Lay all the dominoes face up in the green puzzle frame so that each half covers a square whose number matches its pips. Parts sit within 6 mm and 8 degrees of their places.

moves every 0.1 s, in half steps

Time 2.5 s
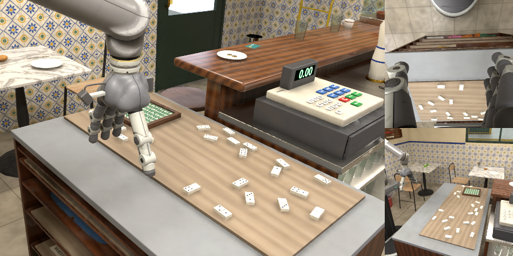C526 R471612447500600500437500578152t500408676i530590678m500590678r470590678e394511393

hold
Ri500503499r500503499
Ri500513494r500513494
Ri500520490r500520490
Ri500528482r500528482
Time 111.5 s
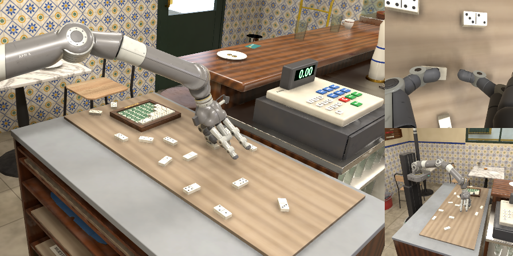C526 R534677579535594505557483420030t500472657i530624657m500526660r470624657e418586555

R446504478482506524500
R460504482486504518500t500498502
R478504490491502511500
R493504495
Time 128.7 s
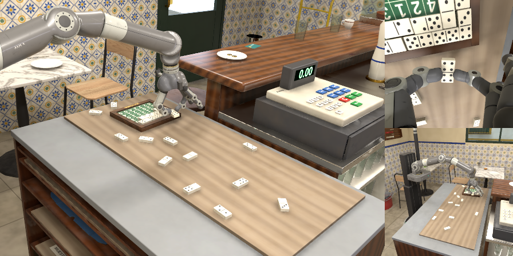C526 R491667627510599510580486559017t500477658i530605671m500518660r470610669e402577570

R432488601505484493500
R430492599506484495500
R430498599506484495500m500497498r500502498
R435502595505484493500
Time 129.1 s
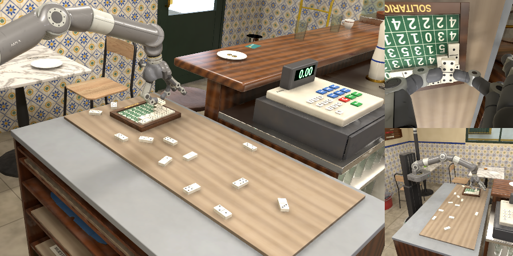C526 R477665647513598514572481566017t500477658i530604671m500518660r470610669e393576577

R446506577503488495500
R463508554502492496500i500501500r500498501
R483508526501496499500r500495503
hold
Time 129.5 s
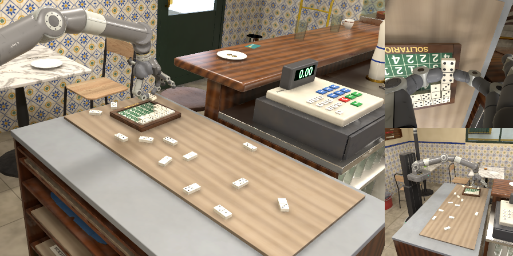C526 R467667663516597517566477572018t500477658i530605671m500518660r470610669e388580582

hold
Rr500497501
Rr500498501
R500512500497500497500t500502499i500501499m500497499r500501500
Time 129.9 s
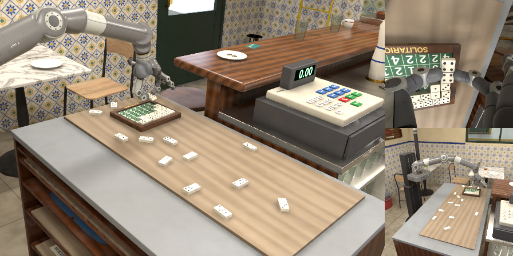C526 R467667663515597517566477572018t500477658i530605671m500518660r470605671e388580581

R501522499495502494500i500503498m500498499r500503498
R500524500i500504497r500504498
R500520500499500499500t500501499i500505497r500504497
R503510497i500504497r500504497
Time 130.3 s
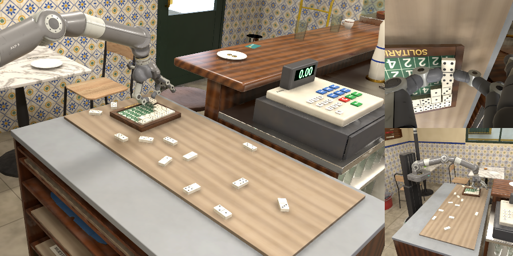C526 R467672663518597515566477572018t500477658i530608669m500518660r470609669e388583583

R503504497i500504498r500503498
R504506499i500503498r500503498
R504512502m500499499
R503510503i500499501m500499500r500499500
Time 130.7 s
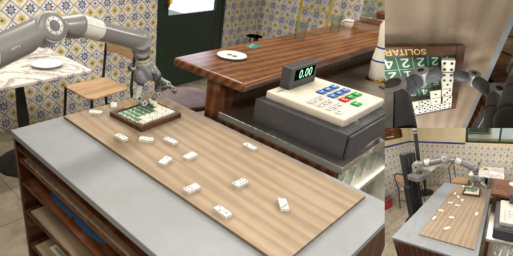C526 R468673662518597515566477572018t500477658i530613666m500518660r470613666e389585583

R501504501t500499500i500498501m500501500r500498501
Rt500497500m500502500
Rt500496500m500503500
Rt500498500i500505496m500504500r500505497
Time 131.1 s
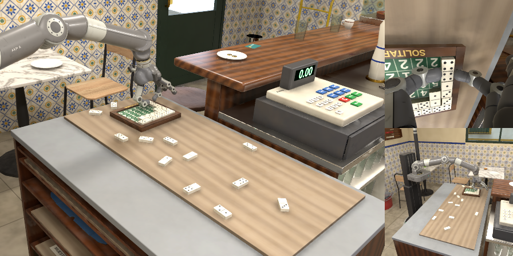C526 R468674663518597515566477572021t500475658i530611668m500519660r470611667e389585583

Ri500510493r500509494
R500498500t500501500i500511492r500510493
R500488500i500509493r500508493
R496476498500502500500t500497500m500504500r500505495
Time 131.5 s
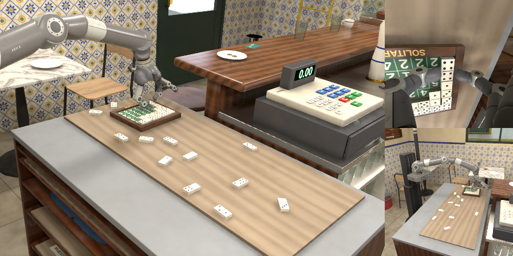C526 R468674663518597515566477572024t500474658i530620661m500522660r470620661e389585583

R475474498500516503500t500497500r500504497
R446480500500532506500i500502498e451468517
R413484502498548507500i500501499
R389488502499562508500
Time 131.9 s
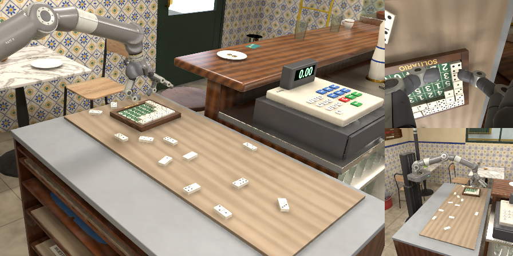C526 R457669663518598511581480555030t500472658i530624657m500526660r470625657e378577586

R381494498499570508500
R383504497498568507500
R405512498496554504500
R432514499497540503500
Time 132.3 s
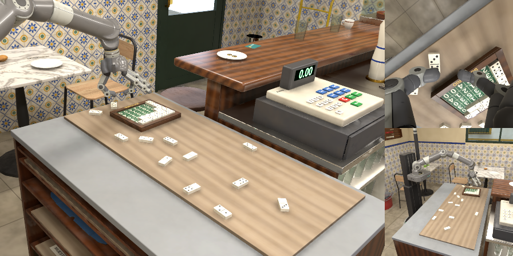C526 R432669662516599502598484509031t500472658i530624657m500526660r470625657e359571590

R467510499499522501500
hold
R500500500
hold
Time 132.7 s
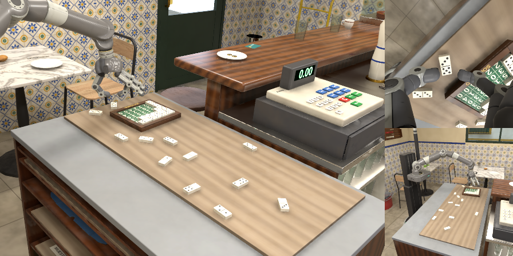C526 R428670662516599500599484500031t500472658i530624657m500526660r470625657e356571591

hold
hold
R500520497
R499538499
R500540500
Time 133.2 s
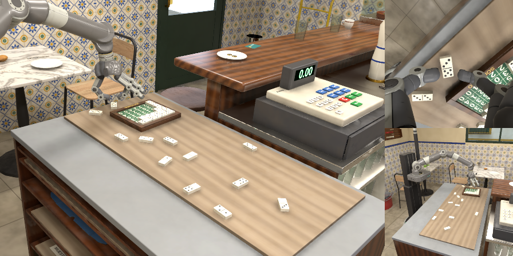C526 R428675662516599500599484500031t500472658i530624657m500526660r470625657e356573592

R500530500t500505500m500496500
R499520499t500506500m500490500
R500510500m500495500
R500504500m500495500
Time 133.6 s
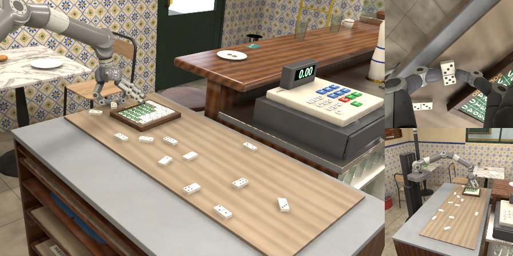C526 R428680662516599500599484500020t500476658i530624657m500519660r470625657e357576593

Rt500502500m500496499
R501500499t500498500m500498499
Rt500500499i500497503m500495498r500497502
Rt500501498i500493506m500494497r500493506
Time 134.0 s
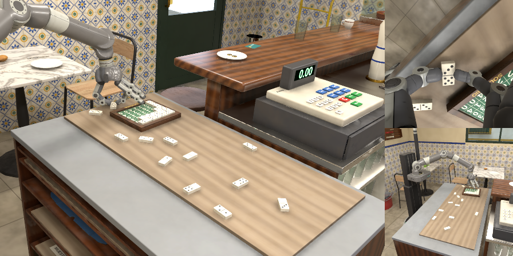C526 R428680662516599500599484500019t500476658i530624657m500518660r470624658e357576592

Rr500493506
R500498500t500504499i500492506m500494498r500492506
R500488500i500492506m500495498r500492506
R504474499500496500500t500503499i500492506r500492506
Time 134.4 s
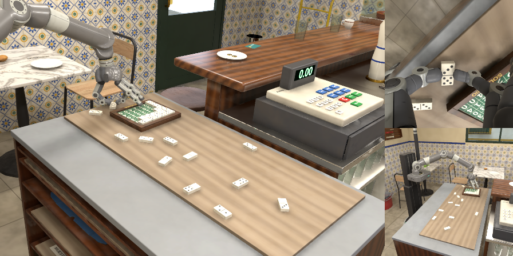C526 R428679662516599500599484500018t500476657i530615665m500518660r470614665e357575592

R524454494500484500500i500492505r500492505
R552444489500470503500t500502499i500493504m500496498r500493504
R583456482500450503500r500496502
R606478478501436501500i500495503r500496502e584500474
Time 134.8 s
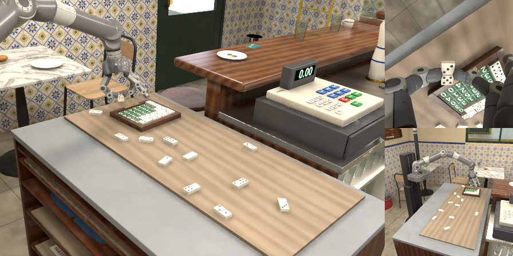C526 R436669661515599503597485518018t500476658i530607670m500517660r470606670e365570588

R616488477501430499500i500497502
R611492477501432499500i500498501r500498501
R590496481501444499500
R565500486501460499500i500501499r500501500
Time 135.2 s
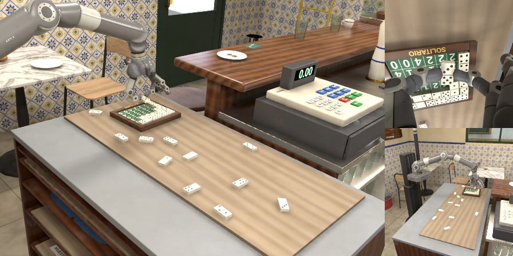C526 R462667655511599510573485567018t500476658i530603672m500517660r470604672e385575582

R532500493501480499500
hold
R499500501501500499500
hold
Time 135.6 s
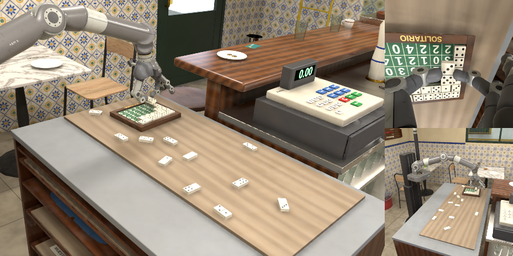C526 R466667655511599512566484573018t500476658i530604671m500517660r470605672e389577580

hold
R500512500499500499500i500501500r500500499
R500526500i500502499m500497499r500502499
R501532501t500501499i500503498m500498499r500503498
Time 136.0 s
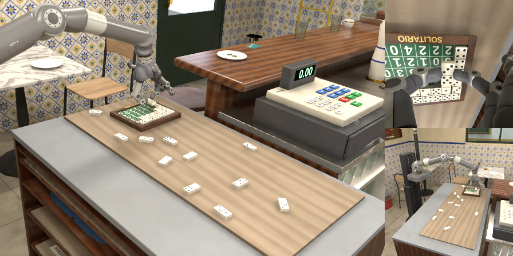C526 R466669655511599512566484573018t500476658i530605671m500517660r470604672e389578581

R503526500i500504497r500505497
R503516500i500505497r500504497
R504508499t500501500i500503498r500503498
R504504499i500499501m500499500r500499501
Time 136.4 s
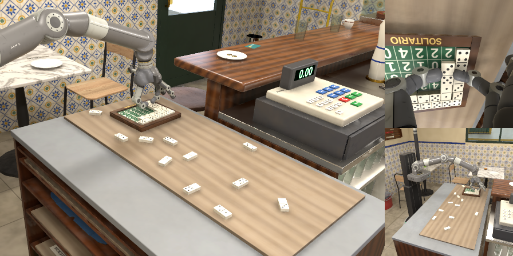C526 R467674655511599512566484573018t500476657i530610668m500517660r470610668e390581581

R503502500t500499500i500496502m500501500r500497502
Rt500498500m500503500
Rt500496500i500498501m500504500
Rt500499500i500507496m500505500r500507496
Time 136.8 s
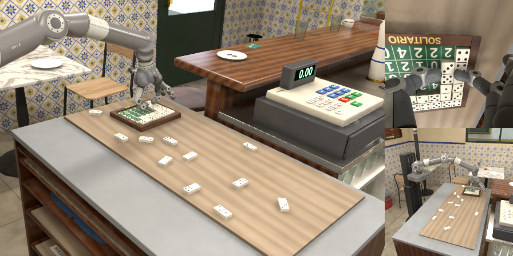C526 R467675655511599512566484573021t500475658i530606670m500519660r470607670e390582581

Ri500511493m500503500r500512492
Ri500512492r500513490
R500488500i500511492r500507494
R502476496500504500500t500497501i500508493m500504500r500505496
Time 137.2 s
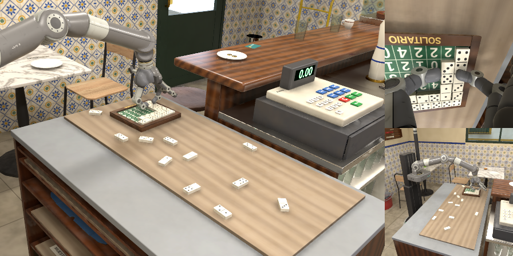C526 R467674655511599512566484573024t500475657i530619662m500522660r470617663e390581581

R507476483500522503500r500509492
R513482467501544507500t500497500i500502498
R522484446504570510500i500505496r500505496
R527486428503588513500i500505496r500503497
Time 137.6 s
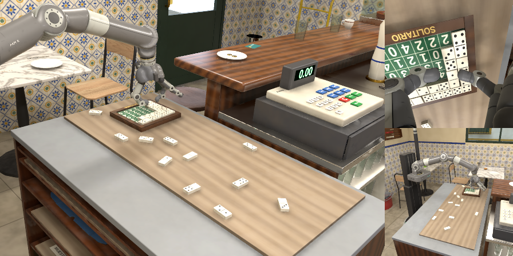C526 R469670650511599510583486554031t500472658i530620661m500526660r470623659e390577579

R529486424505596514500
R529490424503598513500r500501499e500488494
R529492424501598513500
R526492426499596511500
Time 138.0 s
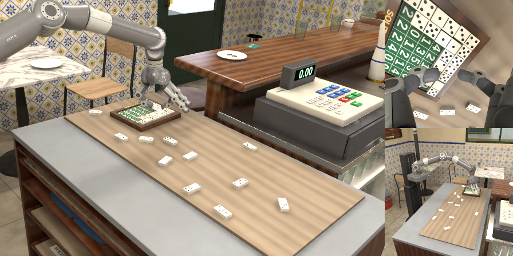C526 R476667631506600506596496473031t500472657i530623658m500526660r470625657e390573577

R529496424498598510500
R529498424497598508500
R527502425495598507500
R527504425497598505500
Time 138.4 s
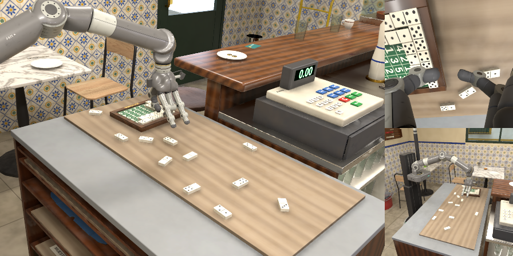C526 R482666616502600502558500419031t500472657i530623658m500526660r470625657e393574576

R527508425496598504500
R527508425493598504500e515528502
R526510426493598504500e517532501
R524514431491594502500
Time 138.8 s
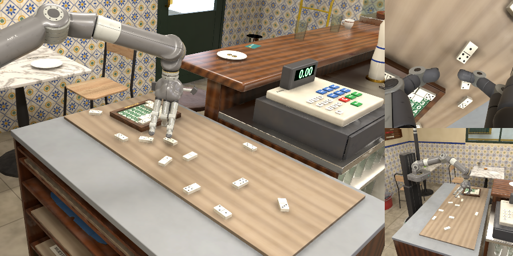C526 R489668597498600497476497403031t500472658i530623658m500526660r470625657e396579576

R521514442493576501500
R515512460494552500500
R508508479497528500500
R503502495
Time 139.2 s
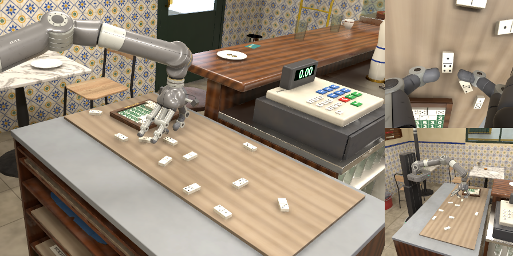C526 R492671587496600495437493423031t500472658i530623658m500526660r470625657e399583575

hold
hold
R499518501
R499536499
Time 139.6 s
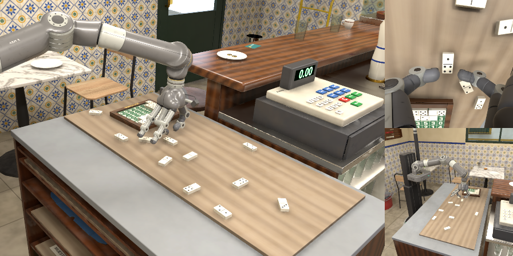C526 R492672587496600495437493423031t500472658i530623658m500526660r470625657e399584575

R499540499
R500530500t500504500m500495499
R500520500t500507501m500493500
R500512500t500502500i500500499m500496499r500498502
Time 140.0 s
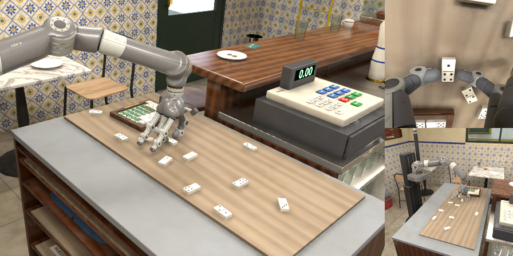C526 R492679587496600495437493423026t500474658i530623658m500523660r470625657e400587575

Rt500502500i500501499m500497500r500499500
Rt500503500i500502498m500495500
Rt500503500
Rt500504500r500503497
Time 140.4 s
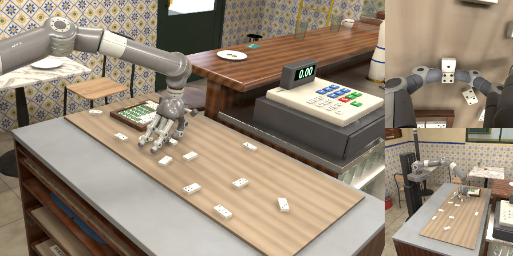C526 R492680587496600495437493423019t500477658i530622660m500519660r470620661e400587575

Rt500500499m500498499
Rt500502498i500500499m500496497r500503498
R500500500i500497503r500499501
R499490499t500503499i500494505m500494498r500495504
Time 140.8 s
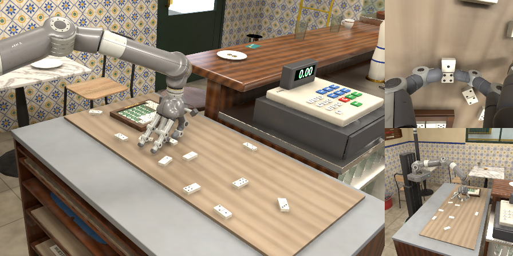C526 R492680587496600495437493423018t500477658i530619662m500518660r470621661e400587575

R499478501500496500500i500495504m500495498r500493506
R493476514501478501500i500495504r500493505
R488478529503456500500
R483478544506432500500m500496498
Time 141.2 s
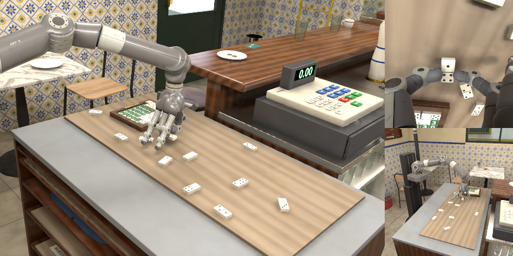C526 R491676589496600495447494415017t500477658i530614666m500518660r470612667e398583575

R475480557506412500500e481472506
R474480561507402499500e477472507
R473482564506402498500r500506496e481470503
R475482562506402498500e485470498
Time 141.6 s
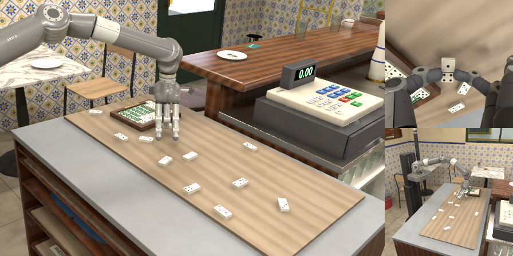C526 R486671602499600498513498401017t500477658i530613667m500518660r470607671e394577576

R473482564506402498500
R473486564503402497500
R472488565503402495500
R473490564503404495500
